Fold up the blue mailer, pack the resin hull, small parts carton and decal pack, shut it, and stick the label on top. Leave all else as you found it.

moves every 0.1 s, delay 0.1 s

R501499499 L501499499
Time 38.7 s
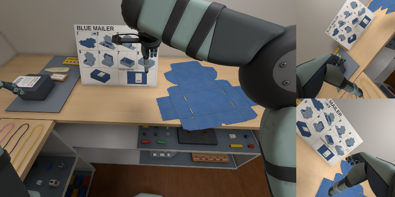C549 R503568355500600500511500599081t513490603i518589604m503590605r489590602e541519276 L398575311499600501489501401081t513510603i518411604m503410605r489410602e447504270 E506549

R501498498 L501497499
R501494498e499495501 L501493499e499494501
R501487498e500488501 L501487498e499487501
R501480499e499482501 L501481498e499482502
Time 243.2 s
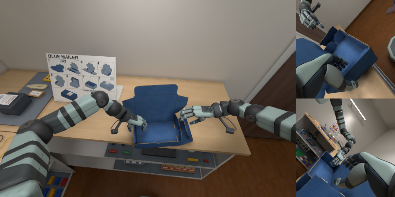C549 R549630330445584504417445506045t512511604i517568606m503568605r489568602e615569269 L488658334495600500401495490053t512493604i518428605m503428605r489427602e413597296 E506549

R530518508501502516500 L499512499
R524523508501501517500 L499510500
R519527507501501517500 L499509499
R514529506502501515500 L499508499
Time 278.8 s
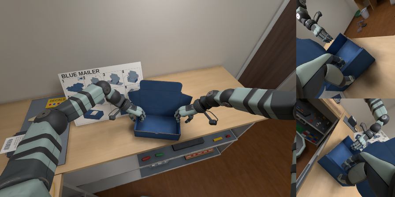C549 R547646339500600500401500515022t513522604i517557605m504557605r489557602e593554286 L488657348505600500400505508022t512478605i518444605m503443605r489443602e424592303 E506549

R502506499
R501505499
R501507499
R502509499
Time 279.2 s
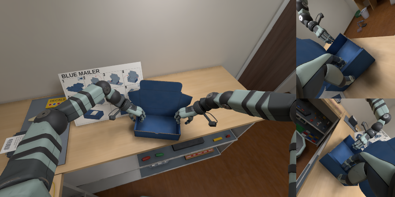C549 R547649339500600500401499515021t513522604i517556605m504557605r489557602e593556287 L488656349505600500400505508022t512478605i518444605m503443605r489443602e424592303 E506549

R503511499
hold
Ri500503501m500501501
hold
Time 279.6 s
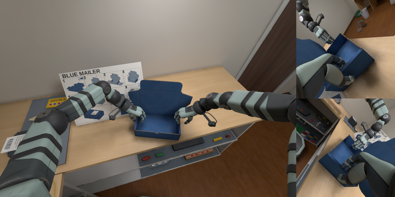C549 R547649340498600501401498514020t513522604i517554604m504556604r489557602e593557288 L488657349505600500400505508022t512478605i518444605m503443605r489443602e425592304 E506549

Ri500504502 L501500500
Ri500505502m499502501
hold
Ri500506502m499502501
R503511498
Ri500506502
R502512498i500506502m500502501
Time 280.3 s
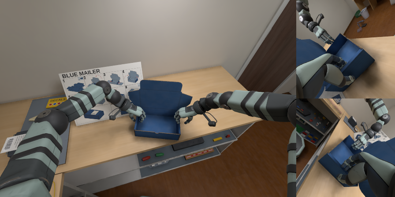C549 R547649340498600501401498514021t512522604i518555605m503556605r489557602e593557288 L488657349505600500400505508022t512478605i518444605m503443605r489443602e425592304 E506549

R502512498i500507502
R501512498m500503502
Ri500508502
R501512498
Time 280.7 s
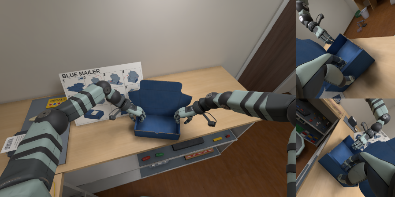C549 R546649341498600501401498514020t512522604i518554605m503555605r489557602e593557288 L488657349505600500400505508022t512478605i518444605m503443605r489443602e424592304 E506549

Ri500510502m500504502
hold
R502512498m500505502
Ri499511502
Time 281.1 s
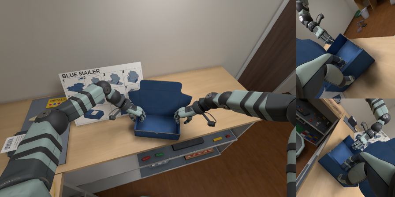C549 R546649341498600501401498514020t513522604i518554605m503555605r489557602e593557288 L488657349505600500400505508022t512478605i518444605m503443605r489443602e424592304 E506549

Ri499512502
Rm500506502
Ri499513502
hold
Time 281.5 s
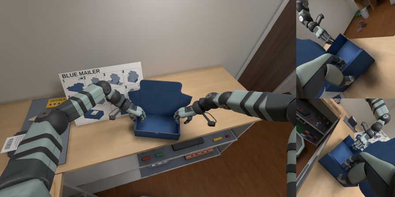C549 R546649341498600501401498514021t513522604i518555605m503556605r489557602e593557288 L488656349505600500400505508022t512478605i518444605m503443605r489443602e424592304 E506549

hold
R501510498i499513502
R502509498m501505502
R502507498i499513502
R502506498m501504502
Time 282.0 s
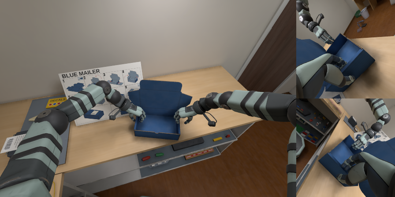C549 R547649340499600501401498515024t513522604i517560606m504557605r489557602e593557288 L488657349505600500400505508022t512478605i518444605m503443605r489443602e424592304 E506549

R502503497i500497500m500505503
R503500497i501490499m500505504
R502498497
R500496497i500494499m499504503
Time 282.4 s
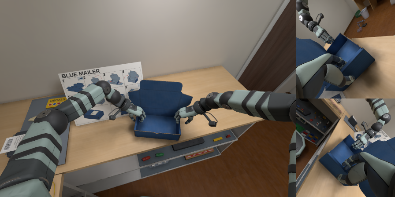C549 R547649339499600501401499515025t513522604i518561606m504558606r489557602e593556287 L488657349505600500400505508022t512478605i518444605m503443605r489443602e424592303 E506549

R500492498
R501487499m499500499
R501489498m500496497
hold
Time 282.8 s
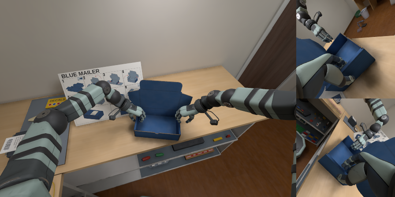C549 R548645339500600500401500515024t513522604i517557606m503560607r489557602e593553286 L488656348505600500400505508022t512478605i518444605m503443605r489443602e424592303 E506549

R500499499
hold
Rm500499500
hold
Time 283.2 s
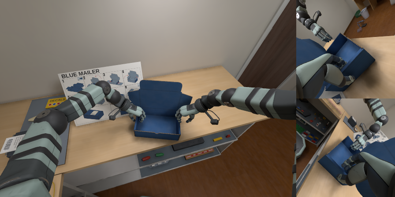C549 R548645339500600500401500515022t512522604i517557606m503557605r489557602e593553285 L488657348505600500400505508022t512478605i518444605m503443605r489443602e424592303 E506549

L500493498
L500481498
L499473499
L497473498500500501500
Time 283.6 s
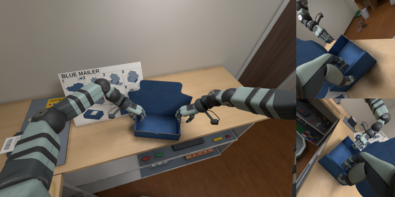C549 R548645339500600500401500515022t513522604i517557606m503557605r489557602e593553285 L488652348505600500400505508022t512478605i518444605m503443605r489443602e423590303 E506549

L494481495500500502500
L489489493500500504500
L489496493500500504500
hold
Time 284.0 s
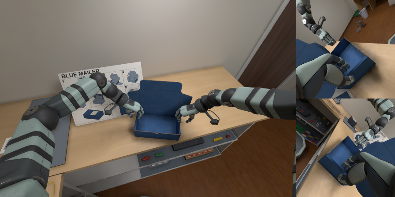C549 R548645339500600500401500515022t513522604i517557606m503557605r489557602e593553285 L485645347501600500400501508022t512478605i518444605m503443605r489443602e419586303 E506549

hold
L500500498
hold
hold
L500504499
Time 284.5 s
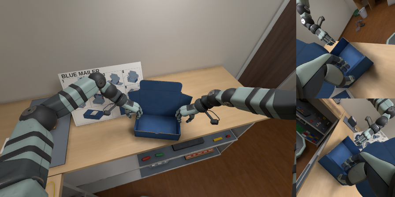C549 R548645339500600500401500515022t513522604i517557606m503557605r489557602e593553285 L484645346500600500400500508022t512478605i518444605m503443605r489443602e418585302 E506549

L500508499
L500509498
L500506499
L500506498
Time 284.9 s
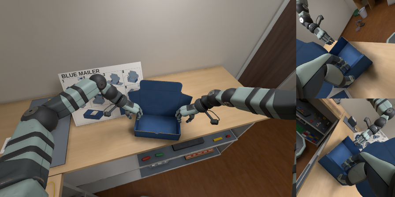C549 R548645339500600500401500515022t513522604i517557606m503557605r489557602e594553285 L484648346500600500400500508022t512478605i518444605m503443605r489443602e419586302 E506549

L499507498
L498509498m500499502
L498511499i500499501m500498503
Li499499501
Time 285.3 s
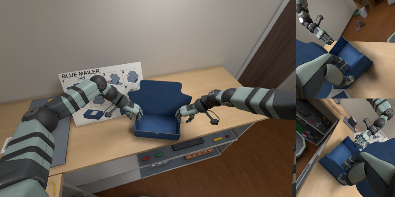C549 R548645339500600500401500515022t513522604i517557606m503557605r489557602e593553286 L484648347501600501400501508021t512478605i518444605m504446603r489443602e419587303 E506549

Lm499494504
Lm499492505
Lm499490506
Lm499489506
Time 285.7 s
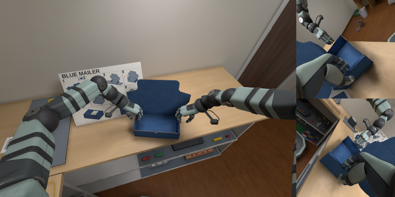C549 R548645340500600500401500515022t513522604i517557606m503557605r489557602e593553287 L485649347501600501400501508020t512478605i517443606m504450602r489443602e419587303 E506549

Li501500500m499487507
Lm499486507
Lm499486507
Lm499486507
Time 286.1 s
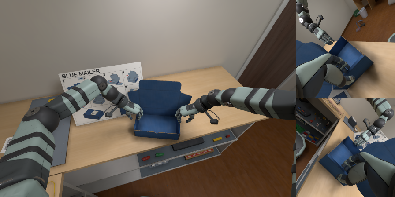C549 R548645340500600500401500515022t513522604i517557606m503557605r489557602e593553287 L485648347502600501400502508021t512479605i518443606m504447603r489443602e419587303 E506549

L496511499m498485507
L496512498
L496513499m498485506
L496514499m498484506
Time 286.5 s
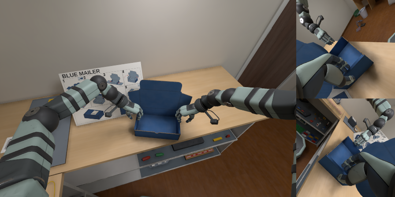C549 R548645340500600500401500515022t513522604i517557606m503557605r489557602e593553287 L485648347502600501400502508022t512478605i518443606m503446604r489443602e419587303 E506549

hold
L496515499m498483506
L495516499
Lm498482506
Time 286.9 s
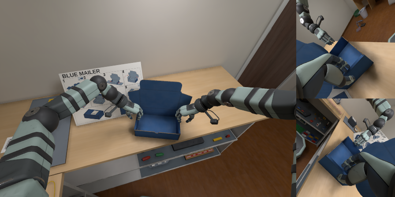C549 R548645340500600500401500515022t513522604i517557606m503557605r489557602e593553287 L485648348502600501400502508022t512478605i518443606m503445604r489443602e419587304 E506549

hold
L496515499
hold
Li499501499
hold
Lm498482506
L495513499
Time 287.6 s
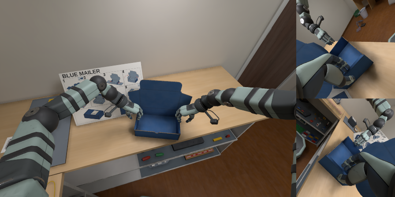C549 R548645340500600500401500515022t513522604i517557606m503557605r489557602e593553288 L485648348503600501400503508022t512478605i517444605m503445604r489443602e419587304 E506549

L495511499
L495510499
L496508499
L497506499
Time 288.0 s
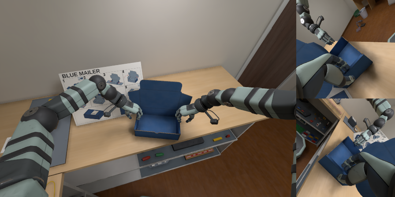C549 R548645340500600500401500515022t513522604i517557606m503557605r489557602e593553287 L484648347502600501400502508024t512478605i517444605m503441606r489443602e419587303 E506549

L499504499m499487504
L500502499
L501498499m499489503
L500492498m499494501
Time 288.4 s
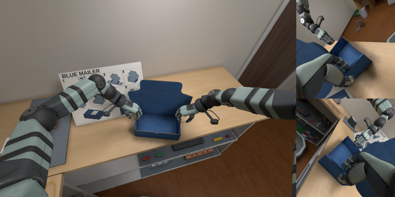C549 R548645339500600500401500515022t513522604i517557606m503557605r489557602e594553286 L483647347501600500400501508028t512478605i517444605m503433609r489443602e418586302 E506549

L500486498m501509498e502497502
L499490497m501512497
Lm501511496
hold
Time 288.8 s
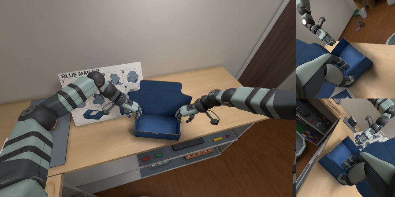C549 R548645339500600500401500515022t513522604i517557606m503557605r489557602e594553286 L483644346500600500400500508024t512478605i517444605m503439608r489443602e418585302 E506549

hold
hold
R504490493t500499500i500501500m500501500r500501500e508498494 L494489495500498500500t500501500i501498500m500498500r500498500
R510480486501502502500t500495500i500504500m500504500r500505500e517490485 L488478490500496500500t500505500i501494500m500495500r500495500e482488493
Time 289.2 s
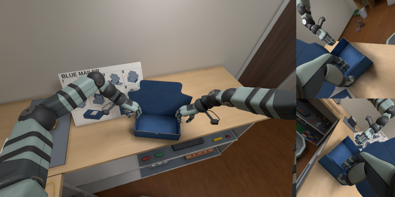C549 R548644339500600500401500515022t513522604i517557606m503557605r489557602e593553285 L483644346500600500400500508022t512478605i517444605m503443605r489443602e418585302 E506549

R516477478502505505500t500492500i500508500m500508500r500508500e527489475 L485477488500490500500t500508500i500491500m500491500r500492500e475489487
R520480473502508508500t500489500i500510500m500510500r500510500 L486483487500485500500t500511500i500489500m500490500r500490500
R523482470502509510500t500489500i500511500m500511500r500511500 L486487488500482500500t500511500i500489500m500489500r500489500
R523483470503510511500t500488500i500511500m500511500r500511500 L486488490500482500500t500512500i500489500m500489500r500488500
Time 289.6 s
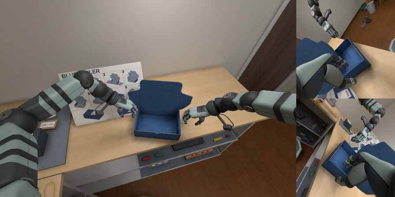C549 R555635330492600503403491523040t512513604i517566606m503566605r489566603e605548275 L477635342500600500400500491041t512487605i518433605m503434605r489433602e408582297 E506549

R523483470503510511500t500488500i500511500m500511500r500511500 L485488490500482500500t500512500i500489500m500489500r500488500
R521484472502509511500t500488500i500511500m500512500r500511499 L485488490500482500500t500512500i500490500m500489500r500489500
R512490481501505507500t500488500i500511500m500512500r500511499 L485487490500482500500t501512499i500489500m500488500r500490499
Rt500489499i500509499m500511500r501508500 L486488490500483500500t501511499m500489500r501492500
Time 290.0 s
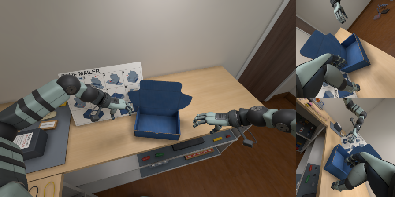C549 R563629319477597509410475535068t512499605i517580606m503580606r489580602e620550254 L470630338500600500407500464070t512502605i518420605m503420605r489419603e397581289 E506549

R499500500500500500500i500507499m500508500r500508500 L490492495500489500500i500495500r500493500
R499500501i500504499r500505500 Lt500504499i500497499r500495500
hold
hold
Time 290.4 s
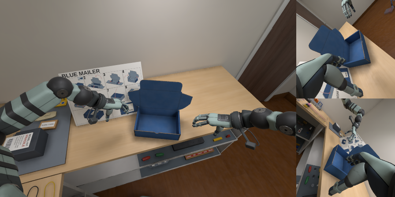C549 R563628318476597510410474536081t512490603i517588605m503589606r489589602e622551251 L467627337500600500412500452081t513511603i518413605m503411605r489410602e393579285 E506549

hold
hold
hold
hold
L500500499
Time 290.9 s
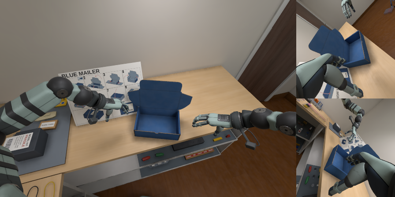C549 R563628318476597510410474535081t512490603i518589604m503589606r489590602e621551251 L467627337500600500412500453081t513511603i518414605m503411605r489410602e393579285 E506549

hold
Lt500502499i500493497m500498499
Lt500508497i500486494m500493497r500497498
Lt499514492i500483491m500489494r500492496
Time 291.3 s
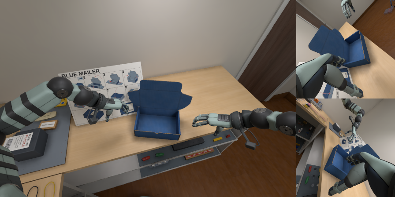C549 R563628318476597510410474535081t512490603i518589604m503589606r489590602e621551251 L467627336500600500412500453081t513512603i518412605m503410605r489410602e393579285 E506549

Lt500517488i500481487m500483488r500484490
Lt498512489i500487490m500488490r500483488
Lt499507493i500492492m500490492
Lt500503497r500493494
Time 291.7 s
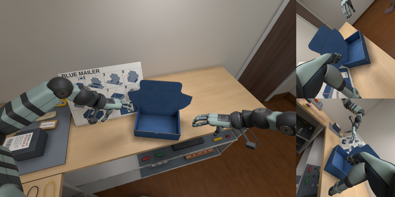C549 R563628318476597510410474535081t512490603i518589604m503589606r489590602e621551251 L467627336500600500412500453081t512529591i518393593m503394594r489393592e393579285 E506549

Lm500497498
Li500499499 E501500
E516499
E543497
E569495
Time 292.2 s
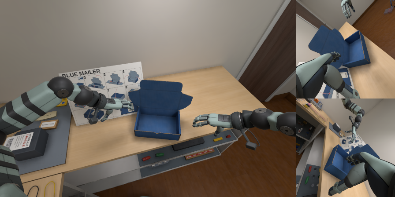C549 R564628317476597510411474537081t512490603i518589604m503589606r489590602e622551250 L469627337500600500411500454081t512531589i518390590m503390591r489389588e394579286 E507548

E581494
E570495
hold
hold
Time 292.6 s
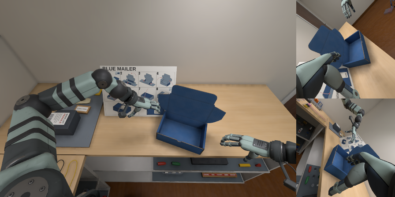C548 R588629295480597516425474561081t512490603i518589604m503589606r489590602e623552213 L502628341500600500402500482081t512531589i518390590m503390591r489389588e416580315 E524547

hold
hold
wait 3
L499499499
R499499499 Le503506501
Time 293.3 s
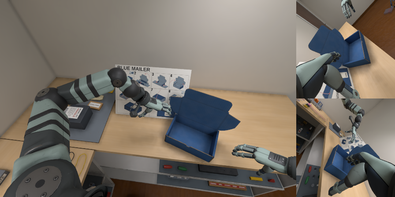C547 R593629288481597518430474566081t512490603i518589604m503589606r489590602e622552204 L510628341500600500401500489081t512531589i518390590m503390591r489389588e423580320 E528547

Re500505499 Le502507501
Re499508497 Le502507502
R500498499e498509496 Le503507502
Re498510496 L500498499e503509502
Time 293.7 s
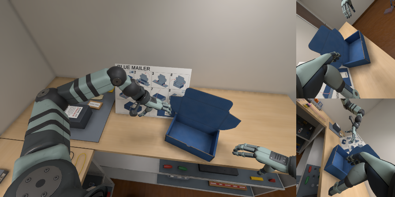C547 R593627288481597518430474566081t512490603i518589604m503589606r489590602e622551203 L510626341500600500401500489081t512531589i518390590m503390591r489389588e423580321 E528547

Re498511495 Le504510503
Re498513495 Le504512503
Re498514495 Le504512503
Re498514496 Le504512503
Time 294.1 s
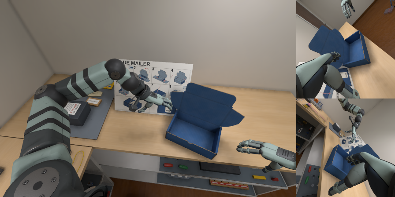C547 R593619288481597518430474566081t512490603i518589604m503589606r489590602e621549201 L510618341500600500401500489081t512531589i518390590m503390591r489389588e424576321 E528547

Re497514496 Le505512503
Re497514496 Le505512503
Re498513497 Le505510502
R499500499e498511498 L500500499e504509502
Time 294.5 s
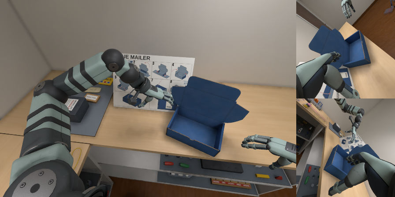C547 R593610288481597518430474566081t512490603i518589604m503589606r489590602e620546198 L510609341500600500401500489081t512531589i518390590m503390591r489389588e425573322 E528547

Re498508499 Le504507502
hold
Re500504501 Le502504501
hold
